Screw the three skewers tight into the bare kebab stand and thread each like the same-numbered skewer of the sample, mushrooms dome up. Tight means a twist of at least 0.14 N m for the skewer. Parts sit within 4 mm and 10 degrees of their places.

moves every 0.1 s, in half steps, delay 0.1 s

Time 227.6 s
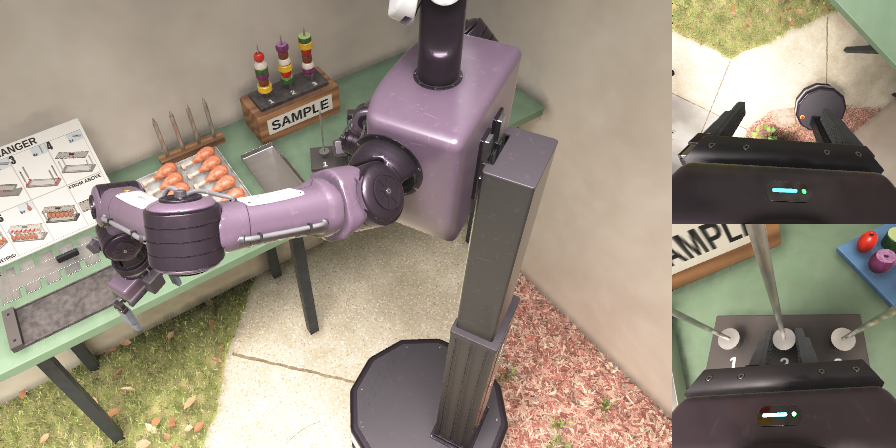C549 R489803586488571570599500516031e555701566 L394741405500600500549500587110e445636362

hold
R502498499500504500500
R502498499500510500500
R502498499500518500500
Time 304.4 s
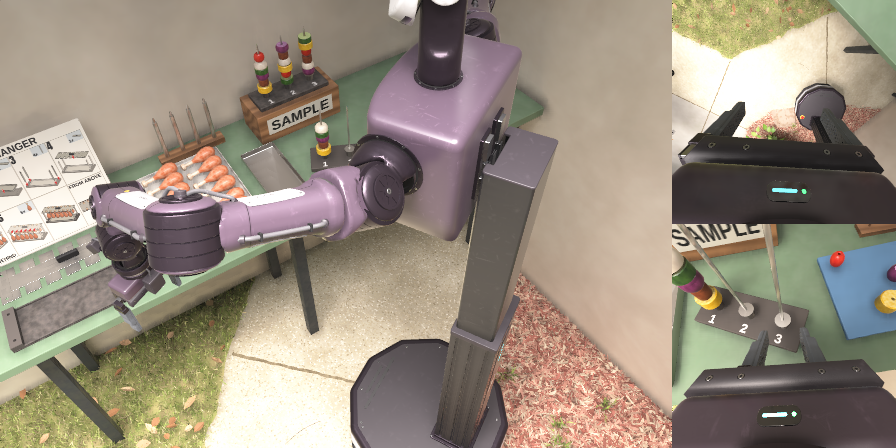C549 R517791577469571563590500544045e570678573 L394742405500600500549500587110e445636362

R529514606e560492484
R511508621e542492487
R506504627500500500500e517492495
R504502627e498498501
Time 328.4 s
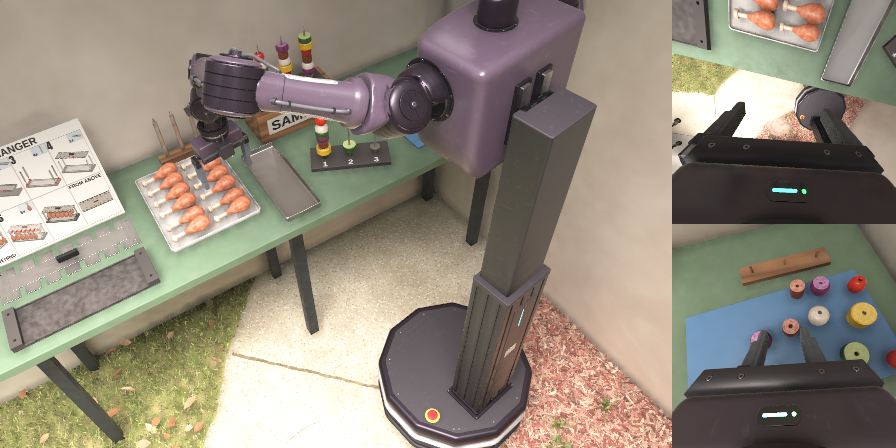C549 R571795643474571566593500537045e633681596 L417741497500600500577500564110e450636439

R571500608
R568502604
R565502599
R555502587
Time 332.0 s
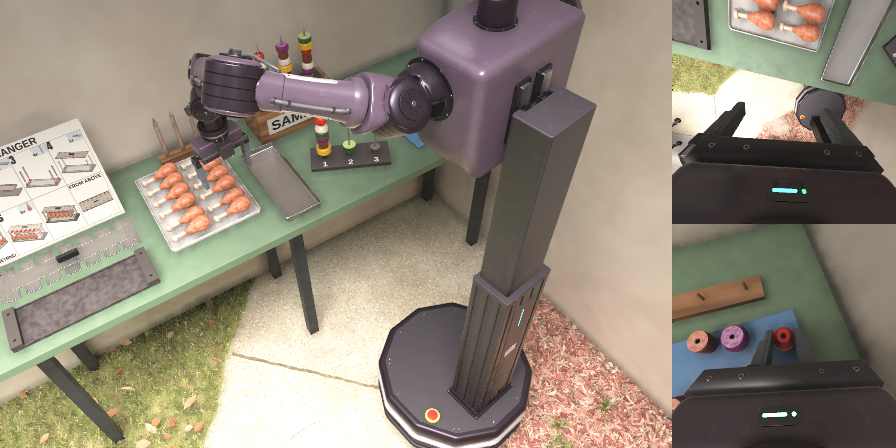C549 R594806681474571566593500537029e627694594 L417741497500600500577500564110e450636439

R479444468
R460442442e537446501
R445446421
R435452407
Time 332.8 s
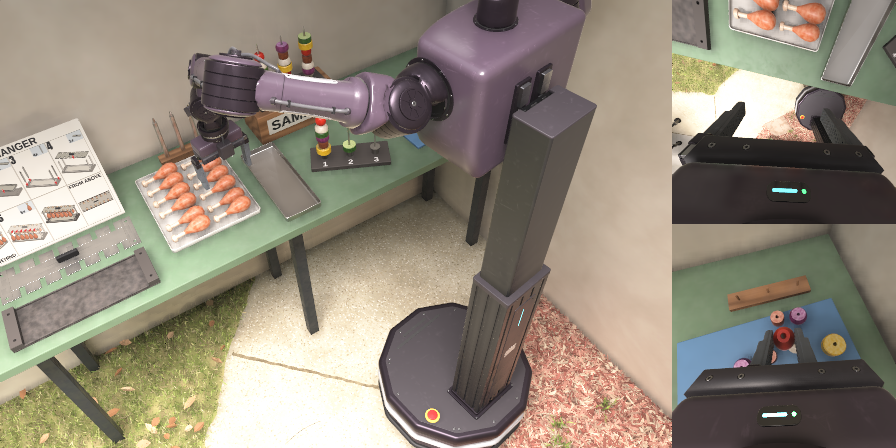C549 R574785653474571566593500537029e643677591 L417741497500600500577500564110e450636439

R429456403e486496510
R429458401
R429458401502500499500
R428458399
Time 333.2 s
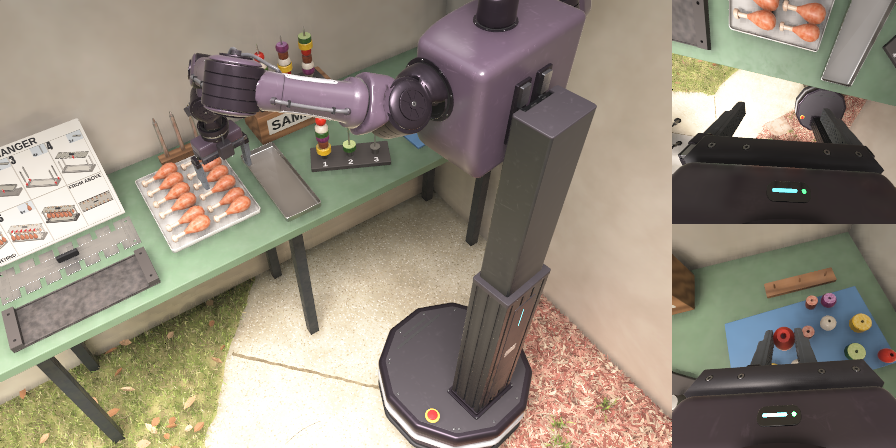C549 R558775631474571566593500537029e641677593 L417741497500600500577500564110e450636439

R434460403
R444466419
R457474437
R463478444e459570492
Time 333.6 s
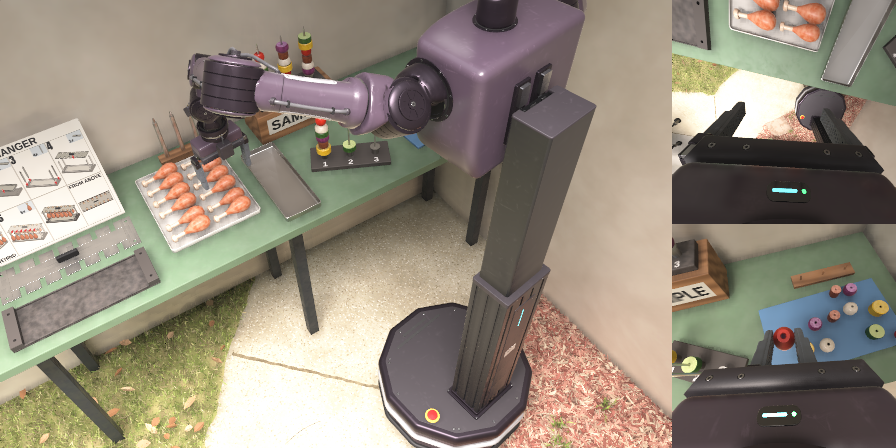C549 R543766610474570566593500537029e632683596 L417741497500600500577500564110e450636439

R463478445e463594477
R464476447e473616451
R466478449e481618433
R466476449e480602429
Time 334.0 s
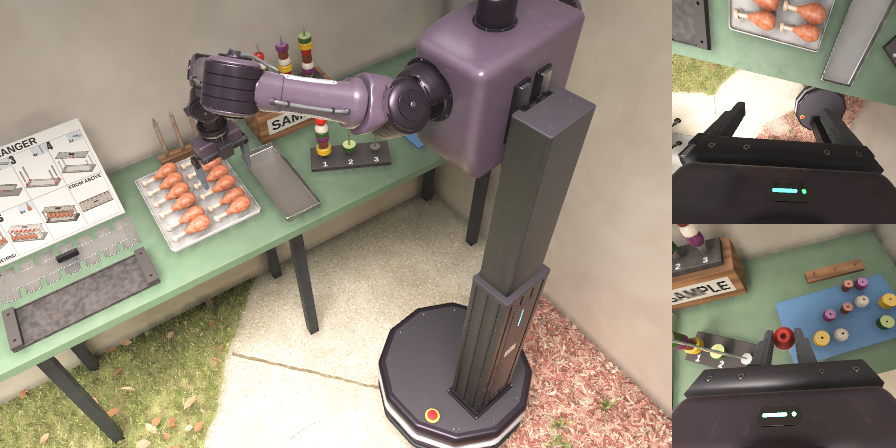C549 R534761598474571566593500537029e625703590 L417741497500600500577500564110e450636439

R453476444e458590432
R430472437
R405478446
R390488464
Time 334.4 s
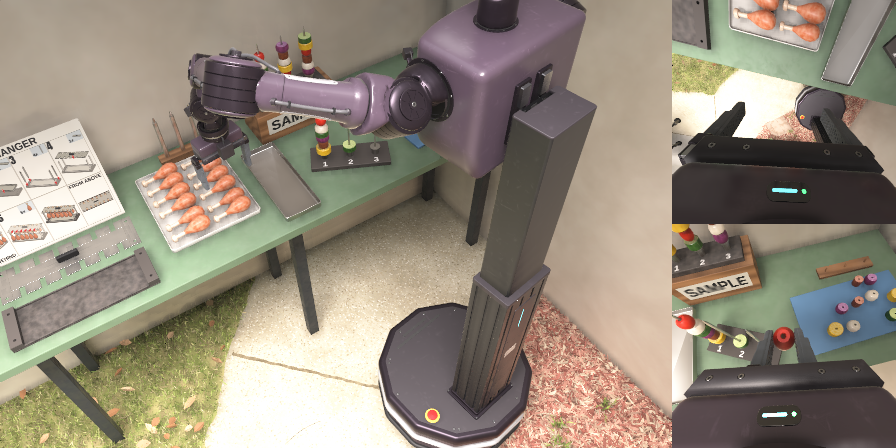C549 R523756585474571566593500537029e616724573 L417741497500600500577500564110e450636439

R385496480
R392500489
R418500494
R450498497
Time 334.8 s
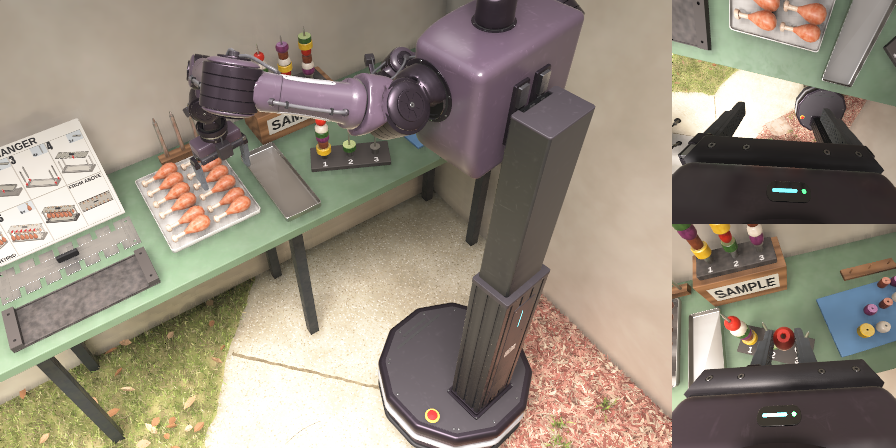C549 R497755580475571566593499536029e591726570 L416742497500600500577500564110e450636439

R477498498
hold
hold
hold
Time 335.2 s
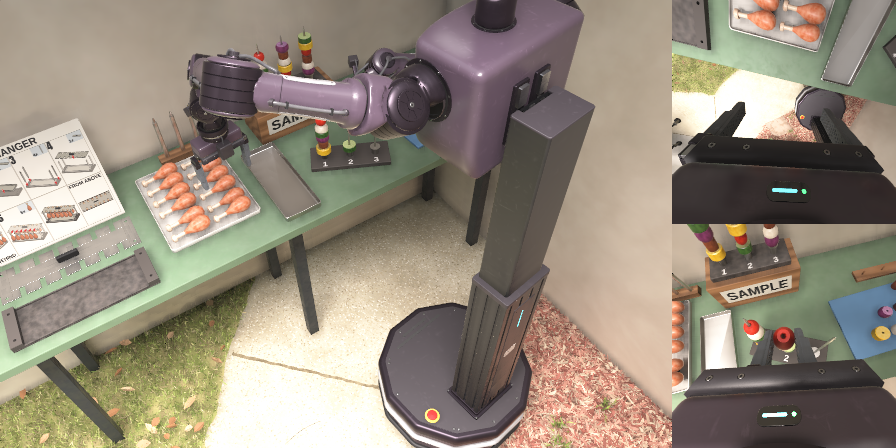C549 R490755579474570566593500537029e583724571 L417741497500600500577500564110e450636439

hold
hold
hold
R506498500
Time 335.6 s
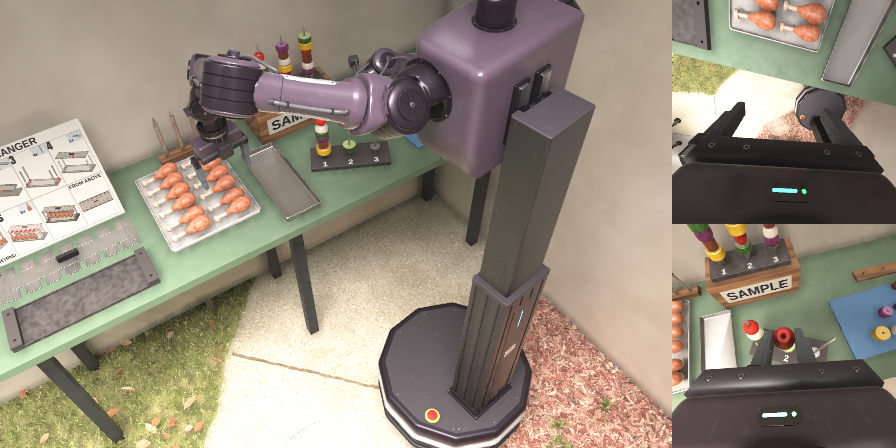C549 R490755579474571566593500537029e583723571 L417741497500600500577500564110e450636439

hold
hold
hold
R502498501
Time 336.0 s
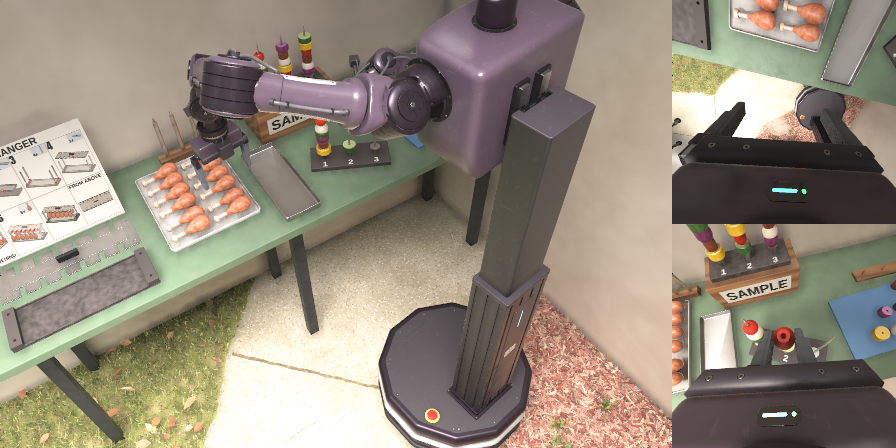C549 R490755579474570566593500537029e584724571 L417741497500600500577500564110e450636439

R501500510
R499502519
R496508526
R495514528
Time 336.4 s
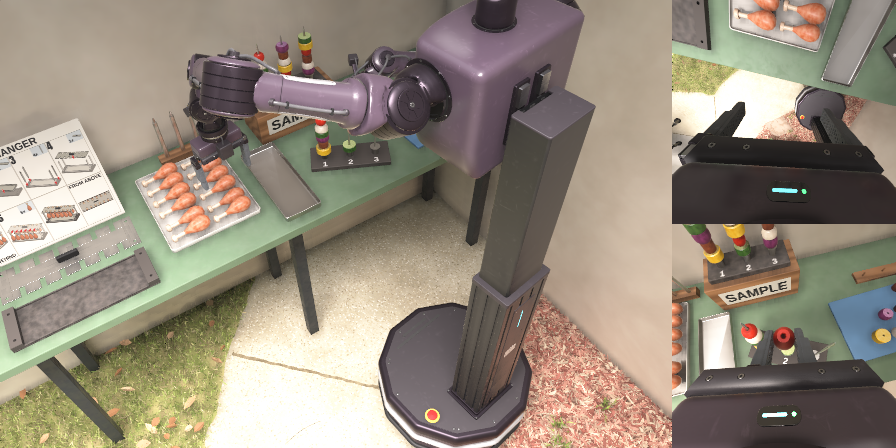C549 R489756582474570566593500537029e584723572 L417741497500600500577500564110e450636439

R499526519498500501500
R502538508
R504558499
R503578497
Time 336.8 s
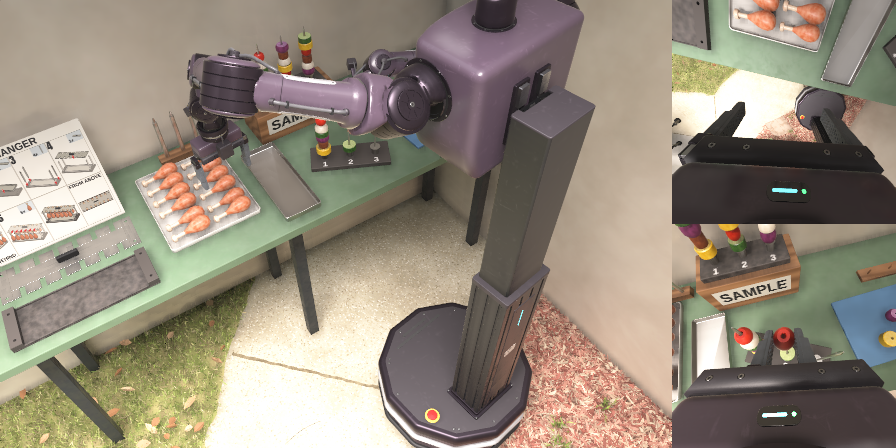C549 R488763586474571566593500537028e583718577 L417741497500600500577500564110e450636439

R504592499
R502596499
R504592499
R504580499
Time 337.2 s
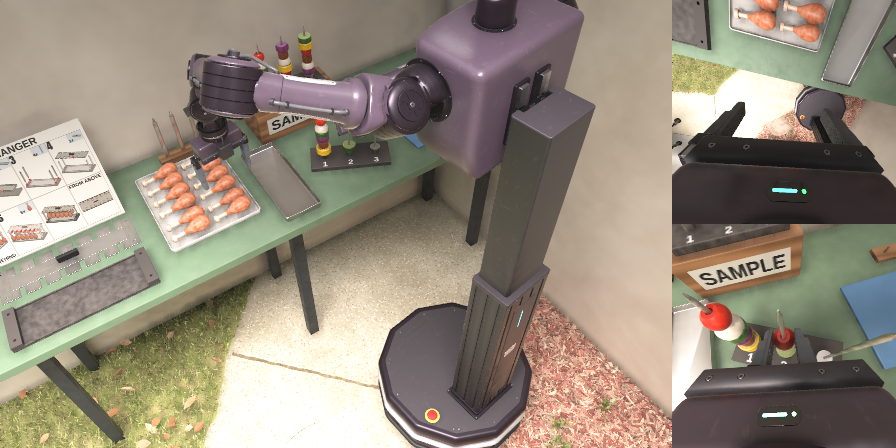C549 R488784586475571566593500536028e577711581 L417741497500600500577500564110e450636439

R504554499
R504528499
hold
hold
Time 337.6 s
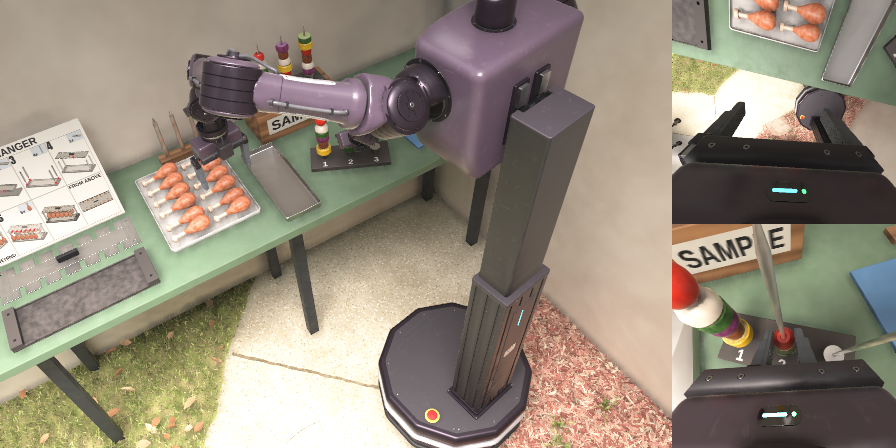C549 R488795586474571566593500537028e573711579 L417741497500600500577500564110e450636439

hold
hold
R502500499500500500518
hold
hold
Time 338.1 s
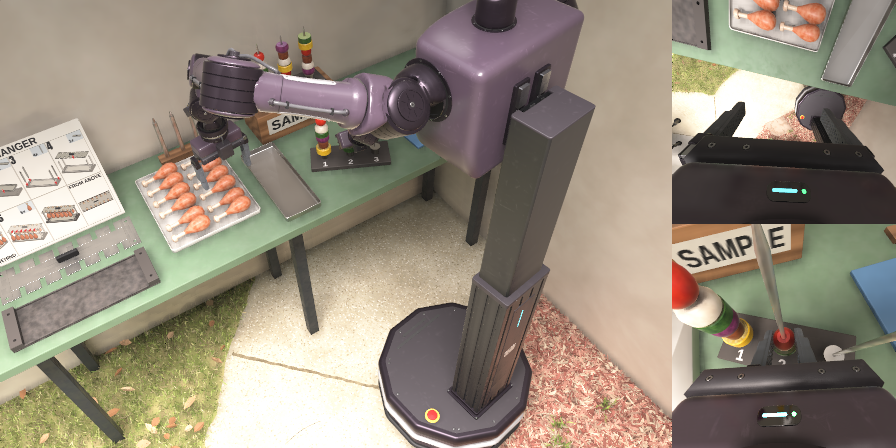C549 R488795586474571566593500537029e573711579 L417741497500600500577500564110e450636439

hold
hold
hold
R509494485
R517488469
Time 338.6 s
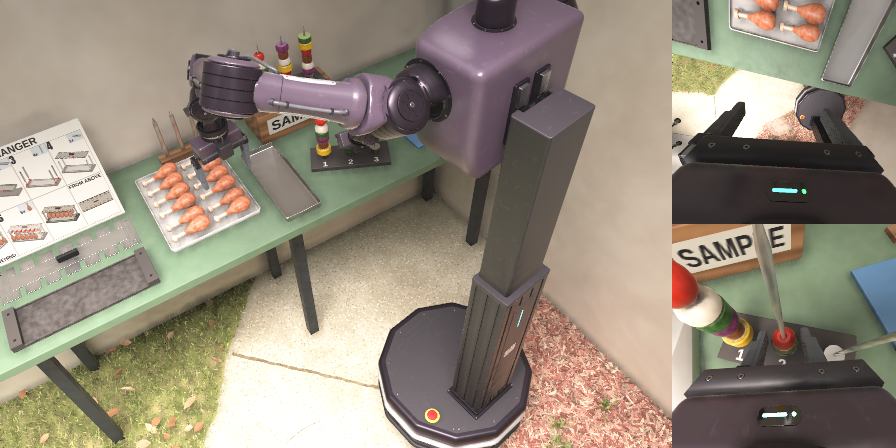C549 R488795586474571566593500537046e573711579 L417741497500600500577500564110e450636439

R530484449501502502500
R547480440501506502509
R570486453500512500500
R594496474500518500500
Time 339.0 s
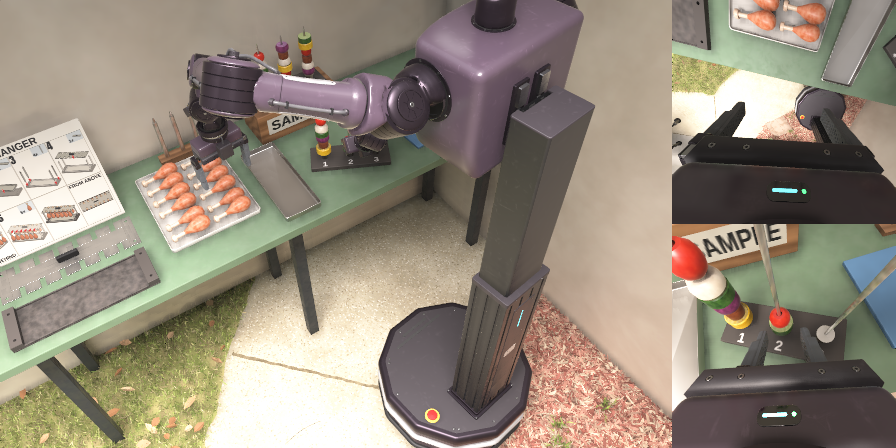C549 R494792576475571566594501535046e577714579 L417742497500600500577500564110e450636439

R615506497502522499500
R626510517502526499500
R623512536500528500500
R609510554500526500500
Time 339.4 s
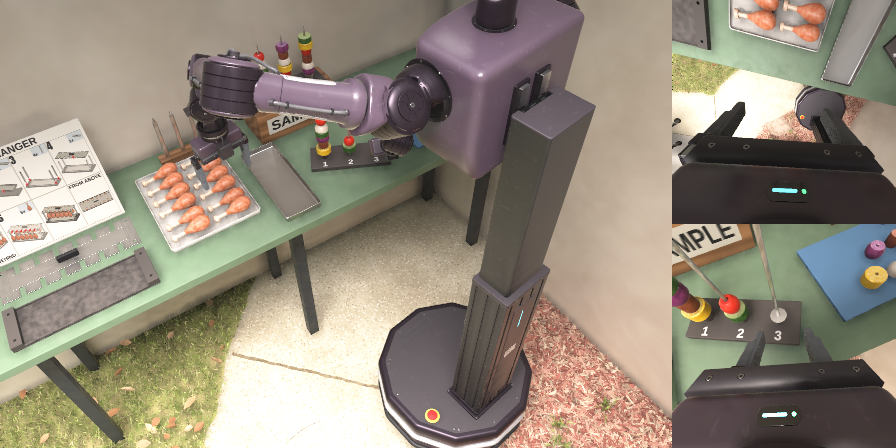C549 R518792574486571569598500519055e594719580 L417741497500600500577500564110e450636439

R590508578500522500500
R579506597500518500500
R576506609500518500500
R572506610500518500500
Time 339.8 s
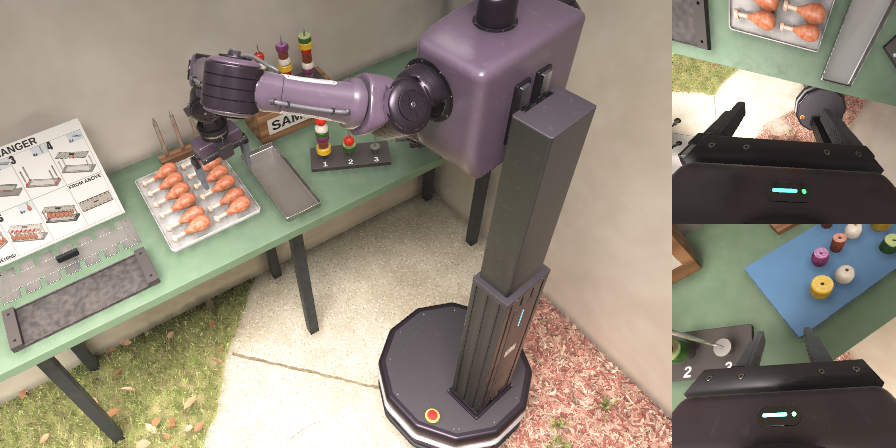C549 R539794591498571571600501502055e610714585 L417741497500600500577500564110e450636439

R567506600500516500500
R560506588502514499500
R545508563502510499500
R526506537500506500500
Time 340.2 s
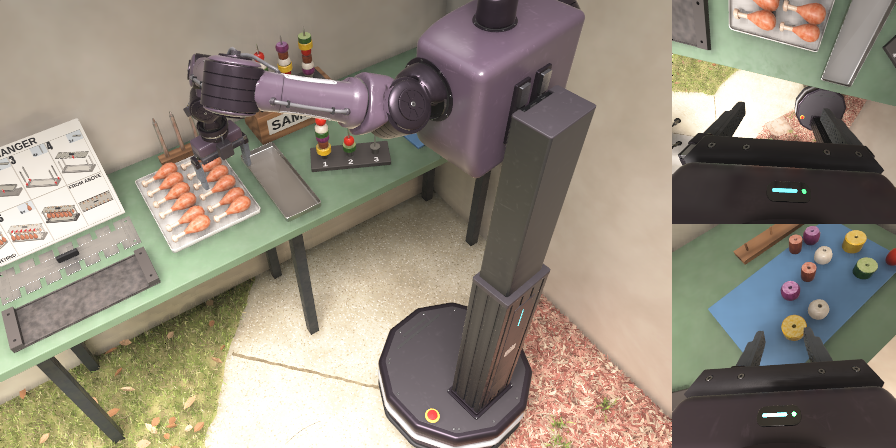C549 R553796613507571571599500490055e620706590 L417741497500600500577500564110e450636439

R512502515
hold
hold
hold
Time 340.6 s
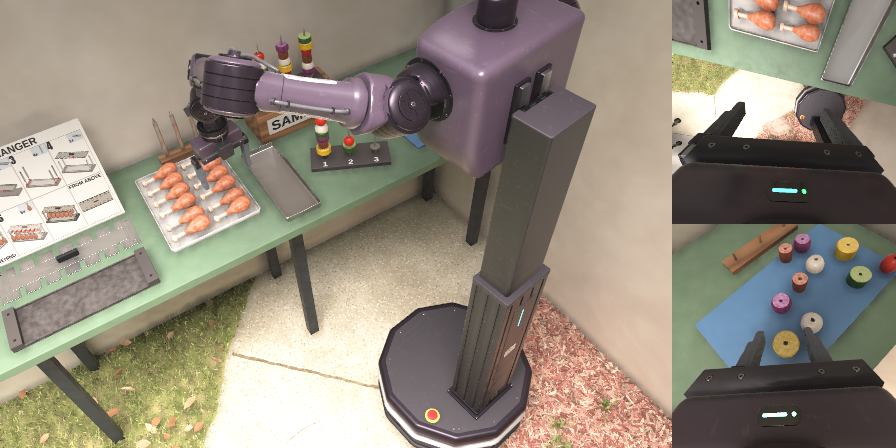C549 R556797618509571570599500487055e621704590 L417741497500600500577500564110e450636439

hold
hold
R502510499
R504522501
R504534501
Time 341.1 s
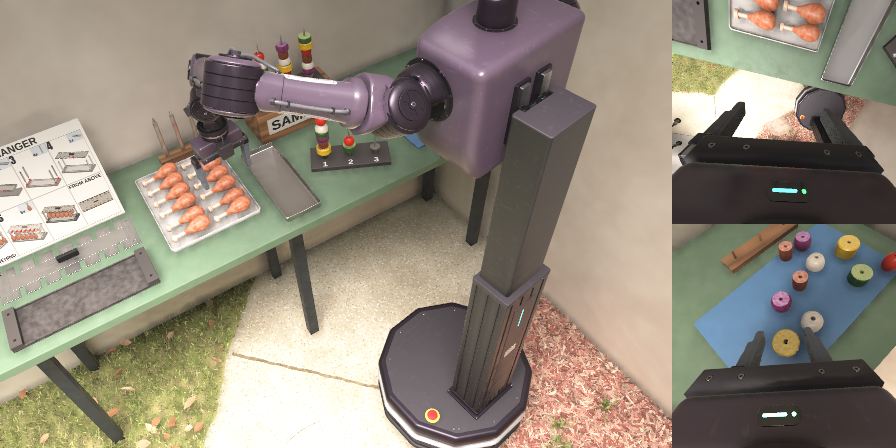C549 R556799618509571570599500487055e620704590 L417741497500600500577500564110e450636439

R502542501
R502532499498500501500
R502518499
R502508499500500500500
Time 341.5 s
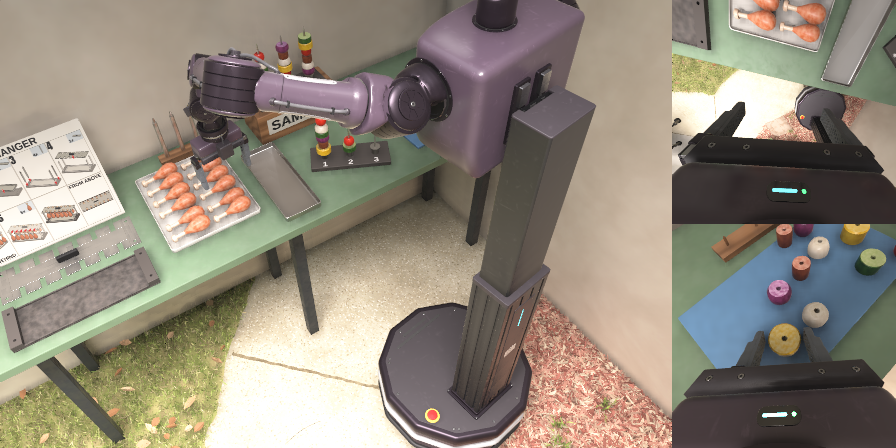C549 R556806619509571570599500487055e616706590 L417741497500600500577500564110e450636439

hold
hold
R501498498500500500481
hold
hold
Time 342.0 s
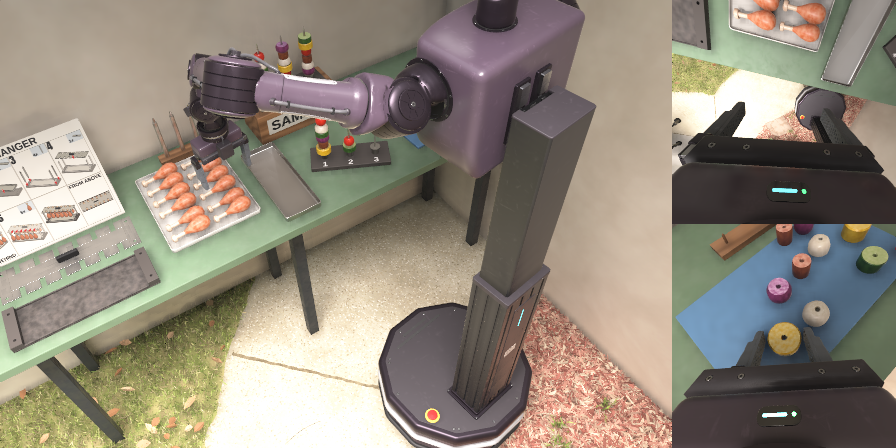C549 R556807619509571570599500487055e615706590 L417741497500600500577500564110e450636439

R504500499
hold
hold
hold
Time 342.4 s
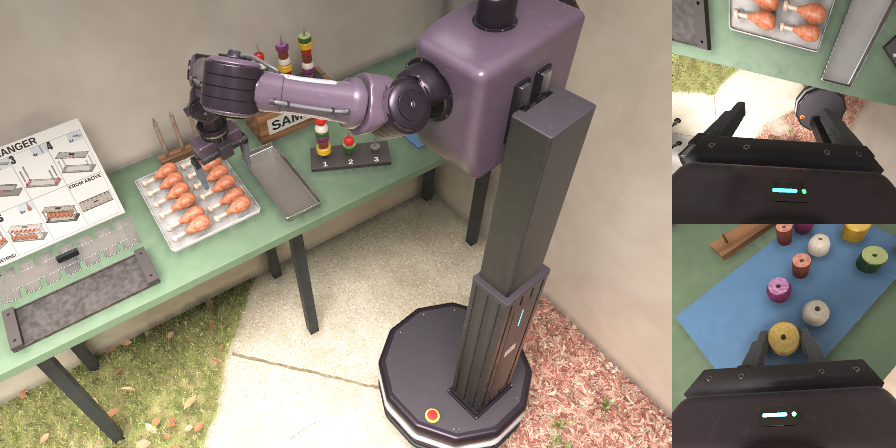C549 R556807619509571570599500487045e615706590 L417741497500600500577500564110e450636439

hold
R502486499
R501468498
R491444488500496500500
R478424473500492500500
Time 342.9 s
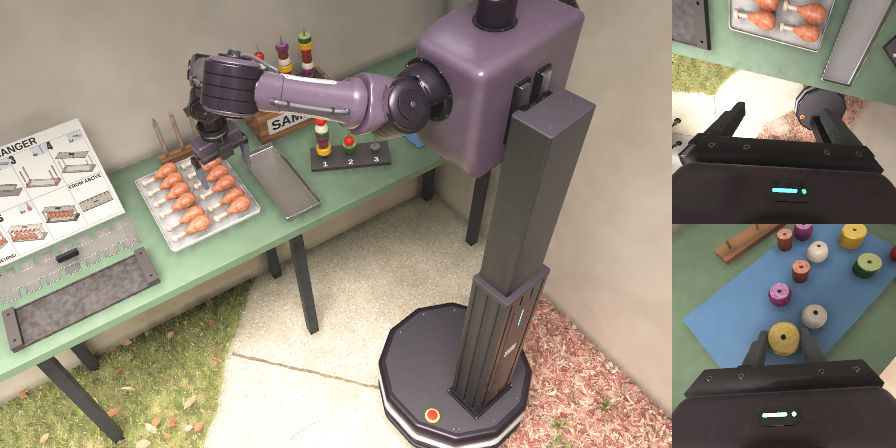C549 R556802618509571570599500487045e617705590 L417741497500600500577500564110e450636439

R459412455500486500500
R444410436500482500500
R433410424502480499500
R432410420502478499500
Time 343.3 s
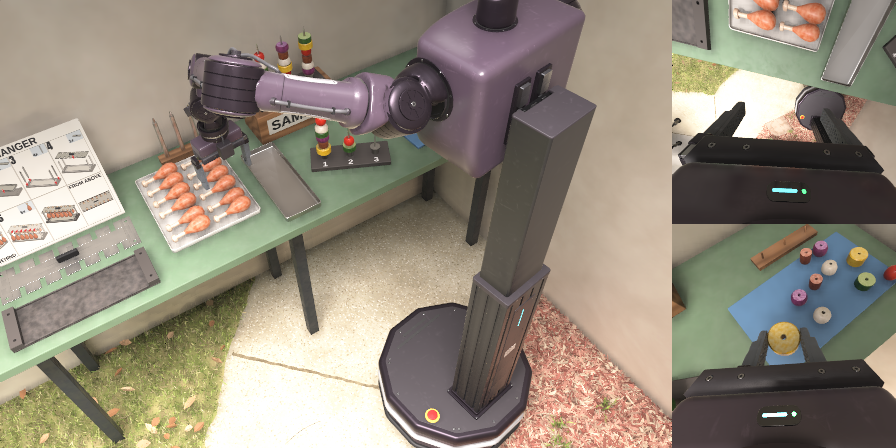C549 R546783607500571570600500499045e623708587 L417741497500600500577500564110e450636439

R432408422500478500500
R431408423500478500500e473556451
R426416428502478501500e452548459
R416430437502478501500e429542467
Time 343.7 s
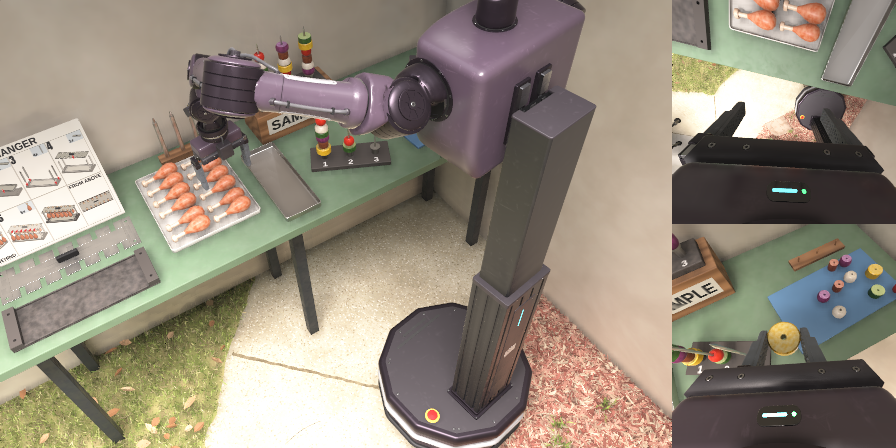C549 R530763590489571569599500516045e621721576 L417741497500600500577500564110e450636439

R398454456500480500500e408530478
R382476475500482500500
R379490488500484500500
R389498494501486502500
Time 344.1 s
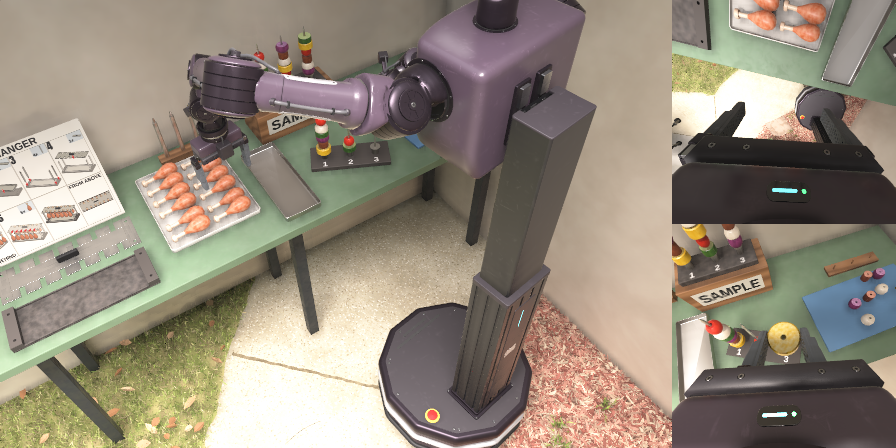C549 R506755581479571568595499530045e602727571 L417741497500600500577500564110e450636439

R418500496499490502500
R454500497499492502500
R483500496
R499498498
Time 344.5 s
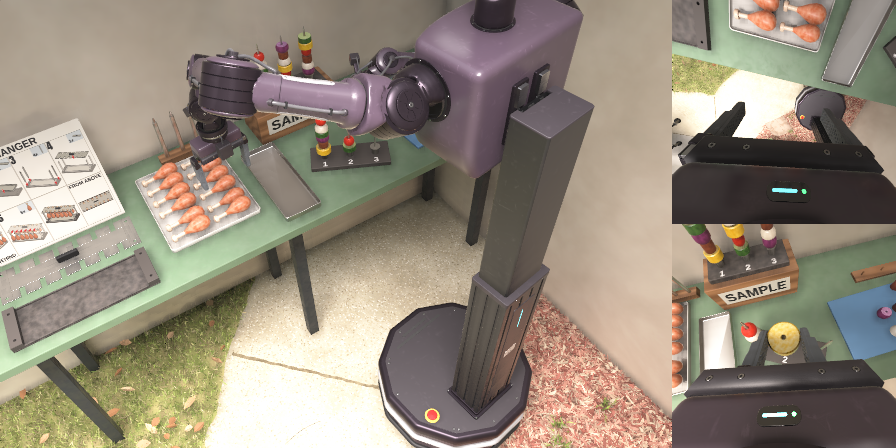C549 R490755581474571566593500537045e586723573 L417742497500600500577500564110e450636439

hold
hold
R499502511
R497506519499500498500
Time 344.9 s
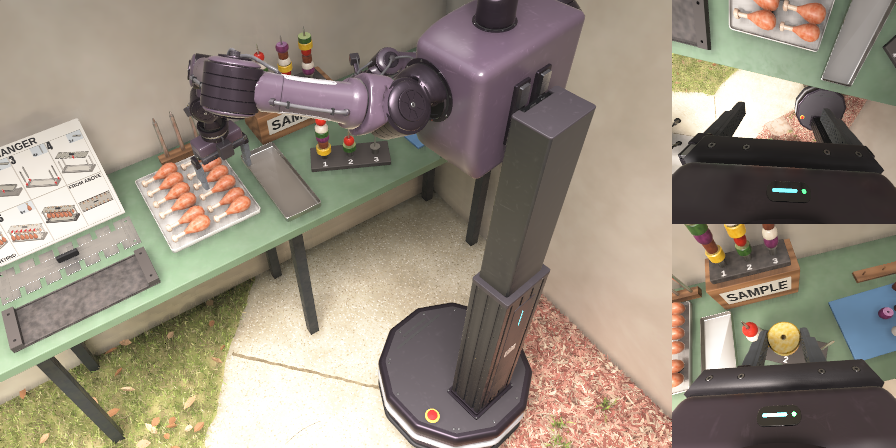C549 R490755581474571566593500537045e585723573 L417741497500600500577500564110e450636439

R498514523
R497522519
R499536513
R503550503
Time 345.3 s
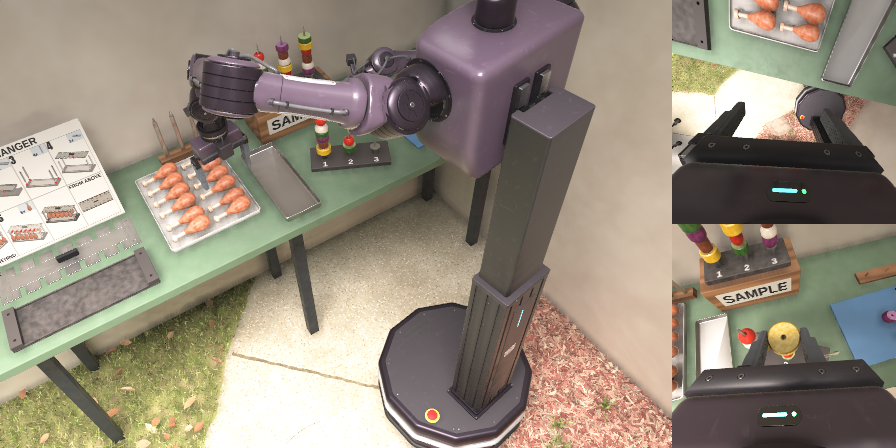C549 R488759585474571566593499537045e584720576 L417741497500600500577500564110e450636439

R504572499
R504590499
R504592501
R504584499
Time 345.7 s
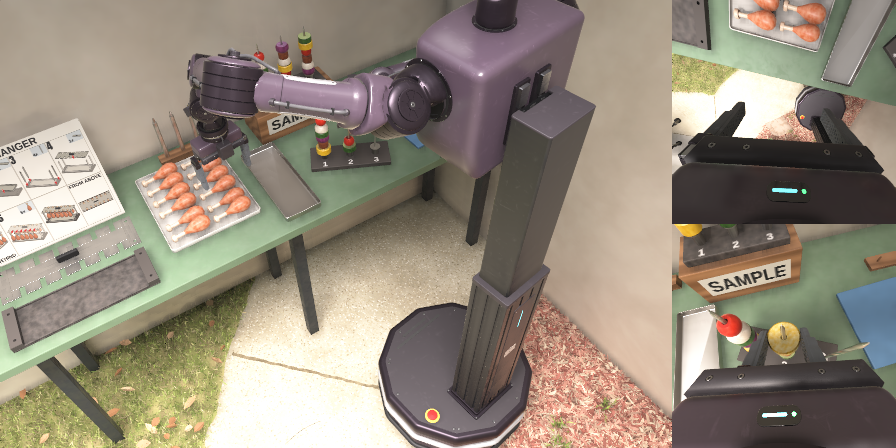C549 R488777586475571566593499537045e581714581 L417741497500600500577500564110e450636439

R504556499
R504528499
R504510499
hold
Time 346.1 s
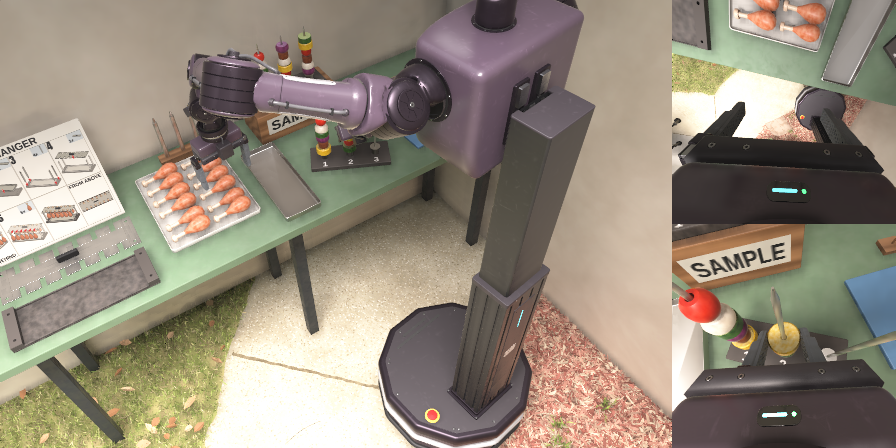C549 R488788586474571566593499537045e577712581 L417741497500600500577500564110e450636439

hold
R504500499500500500514
hold
hold
hold
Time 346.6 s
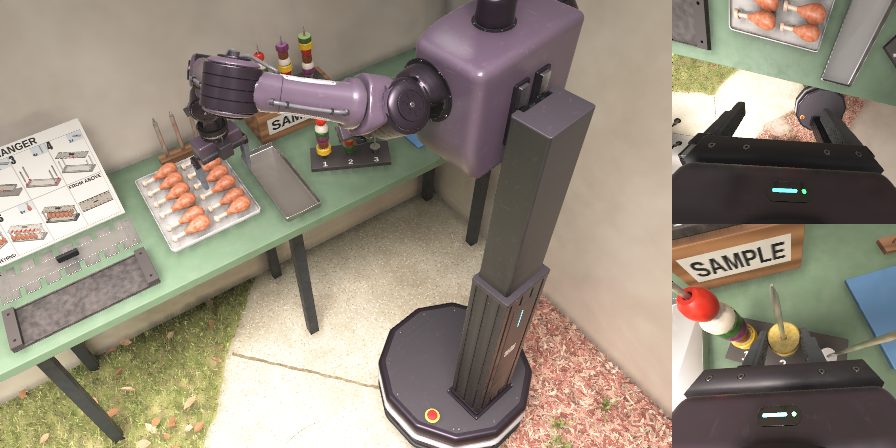C549 R488788586474571566593500537045e577712581 L417741497500600500577500564110e450636439

hold
hold
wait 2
R507494486
R515488469501500502500
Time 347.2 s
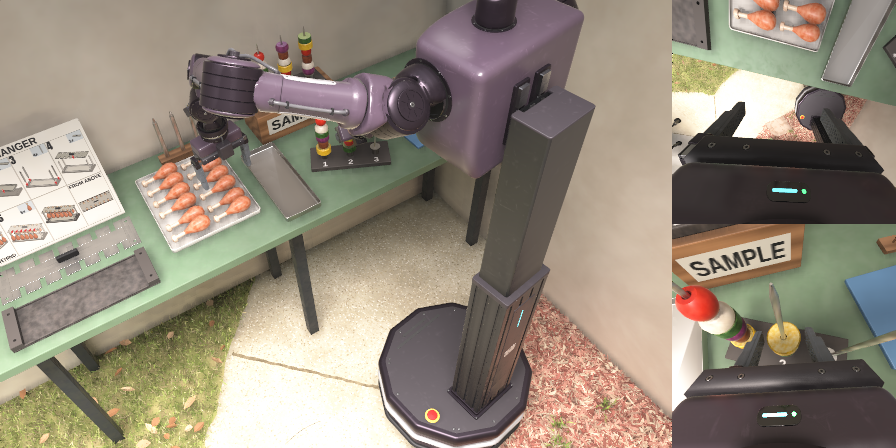C549 R488788585474571565593499537059e577712581 L417741497500600500577500564110e450636439

R531484451
R547484442500502500493
R570490453
R595502475500504500500
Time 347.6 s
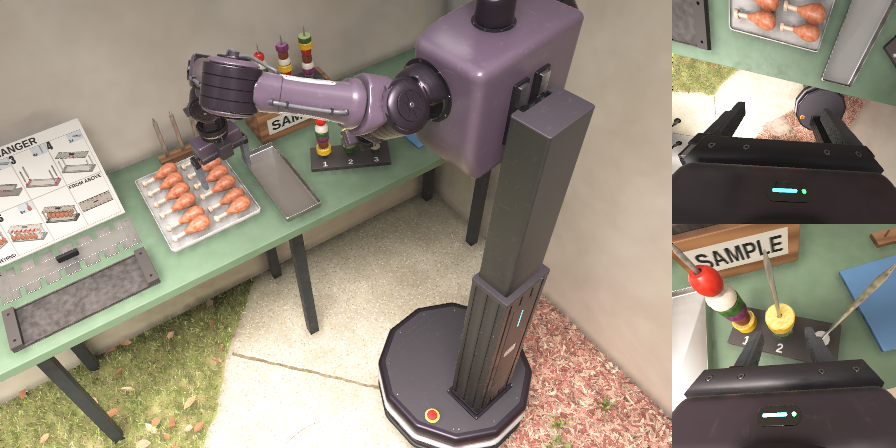C549 R494785576474571565593500537059e581715580 L417741497500600500577500564110e450636439

R613512498
R623520514500504500500
R621520535502506499500
R611518552502506499500
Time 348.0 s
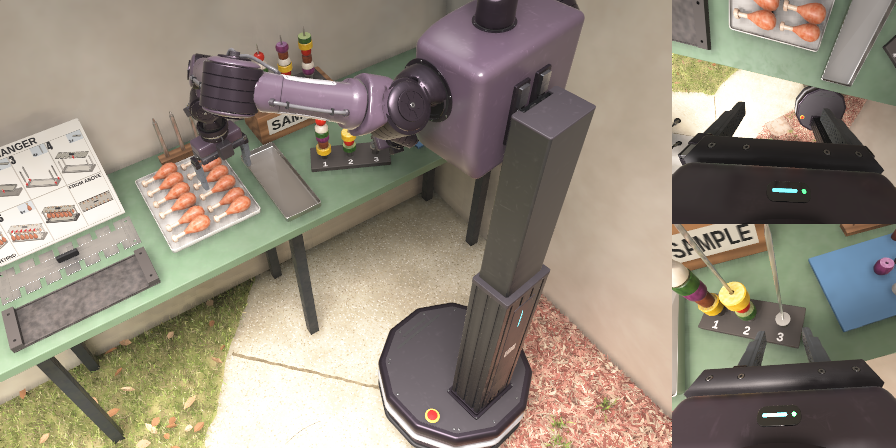C549 R518787574475571566594500535052e596712586 L417741497500600500577500564110e450636439

R599518572500504500500
R589516591500504500500
R586512600500504500500
R584512602500504500500
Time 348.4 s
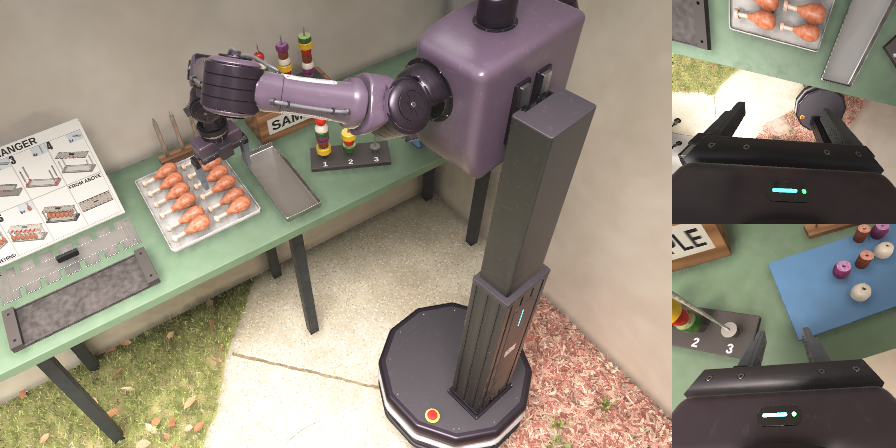C549 R540791589477570567595501531052e602695597 L417741497500600500577500564110e450636439

R581512597499504498500e517430518
R577512590499504498500e567468505
R576512586500504500500e596494494
R575512582e588500488
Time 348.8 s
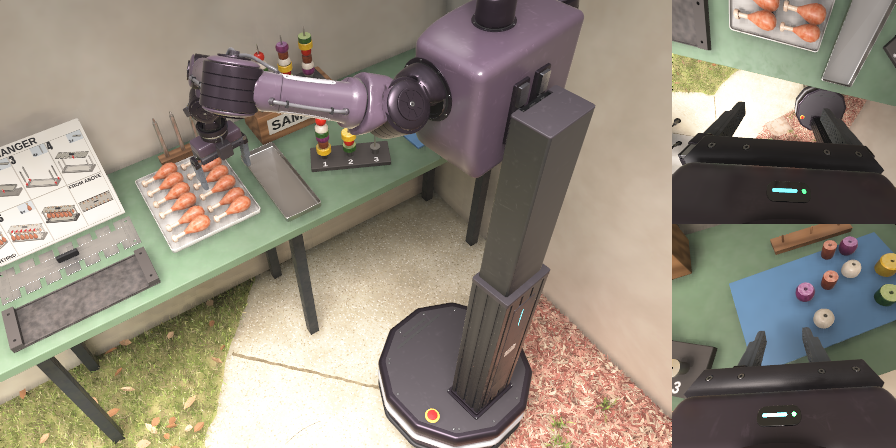C549 R556794611480571568596500529052e608679602 L417742497500600500577500564110e450636439

R558512564500502500500e561504486
R535510540e539506490
R516504521e519508493
Re508502498
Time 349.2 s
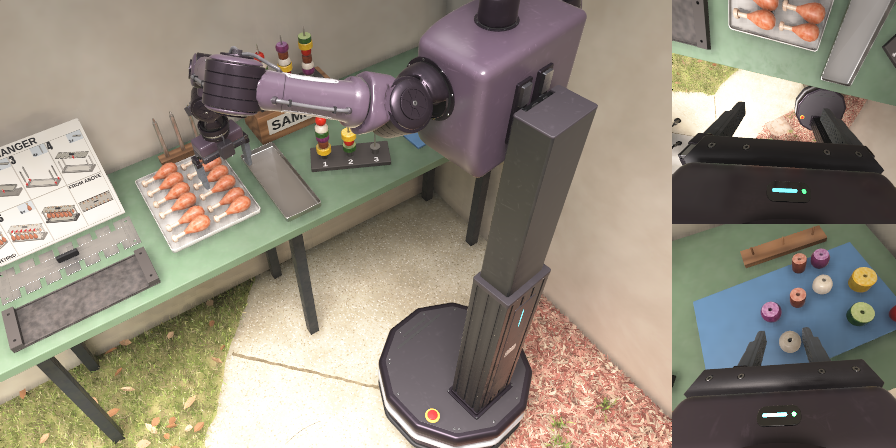C549 R569797625481571568596500527052e623680600 L417741497500600500577500564110e450636439

hold
hold
R504498499
hold
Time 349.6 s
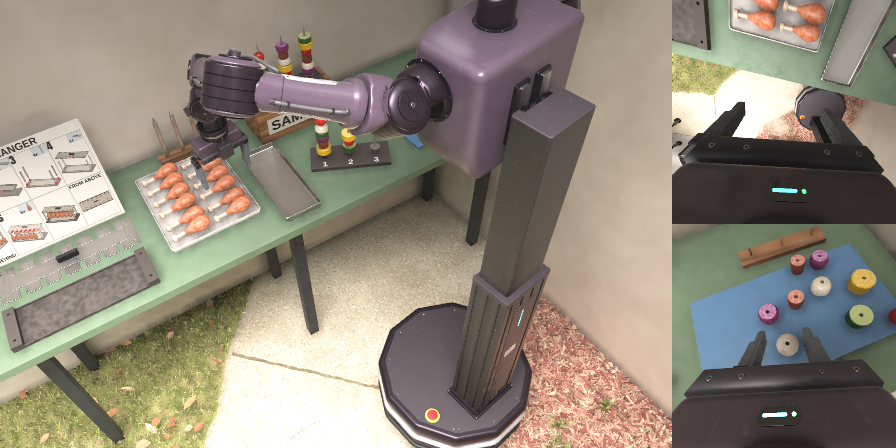C549 R569797626481571568596500527052e624680599 L417741497500600500577500564110e450636439

R502502499
R502512499
R504524501e495524495
R504538501e496538491
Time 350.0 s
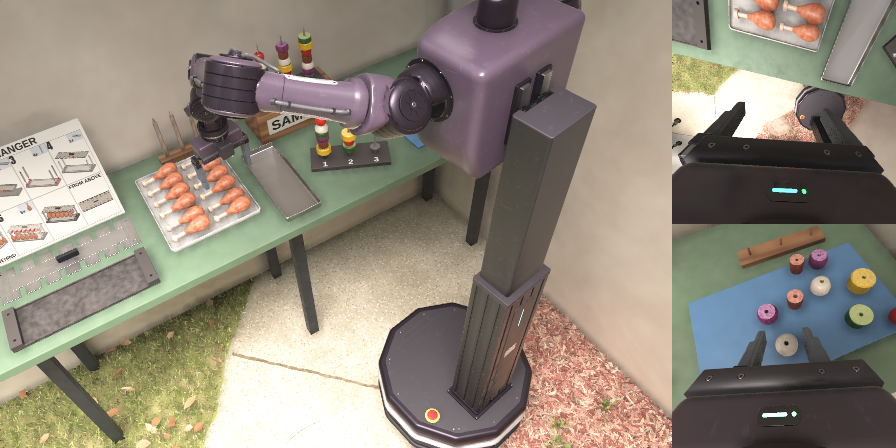C549 R569798626481571568596500527052e623681599 L417741497500600500577500564110e450636439

R506542498e492538492
R504530499e494530493
R502516499e498520494
hold
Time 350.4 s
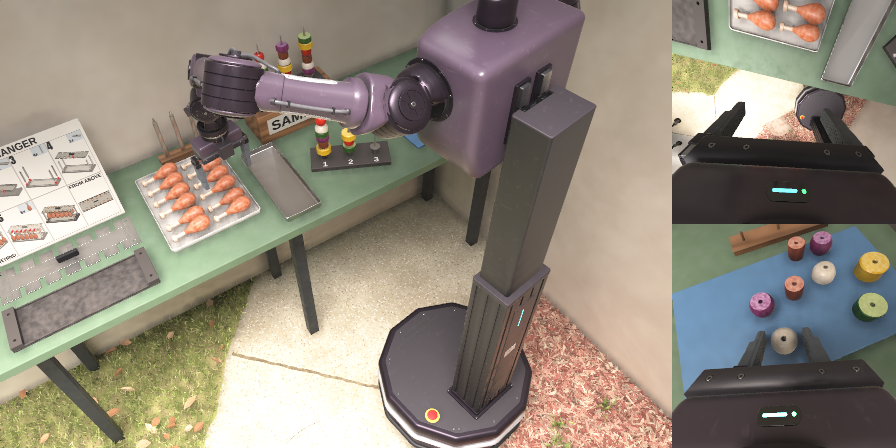C549 R570806627481571568596500527052e622688598 L417741497500600500577500564110e450636439

hold
R503498497502500499478
hold
R502500499e507506496
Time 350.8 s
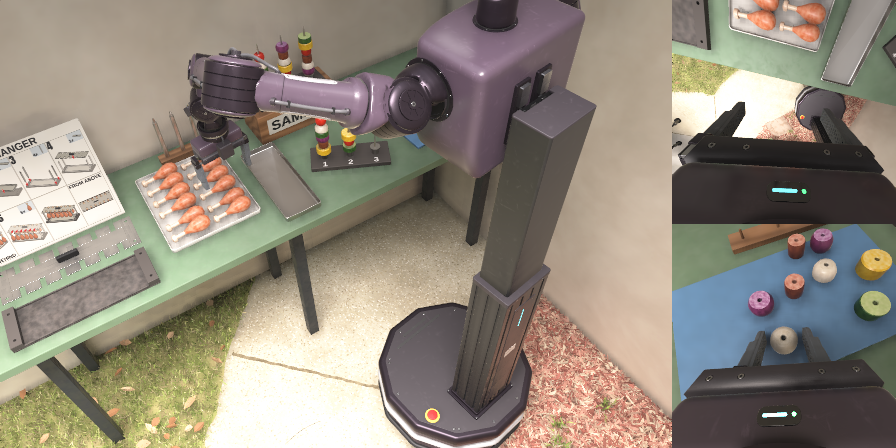C549 R570807627481570569596500527052e622689597 L417741497500600500577500564110e450636439

hold
hold
hold
hold
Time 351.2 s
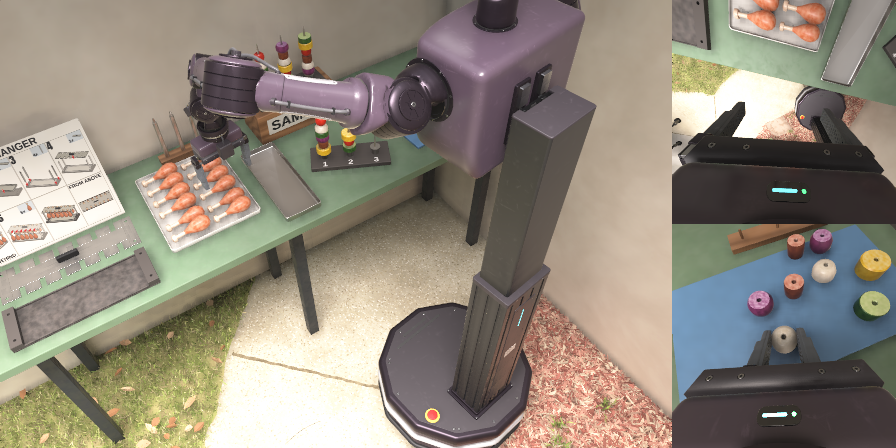C549 R570807627481570569596500527035e623690597 L417741497500600500577500564110e450636439

R501500498500500500494
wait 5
R501500498
hold
hold
R501486498e515496496
R498468494499500502500e537492490
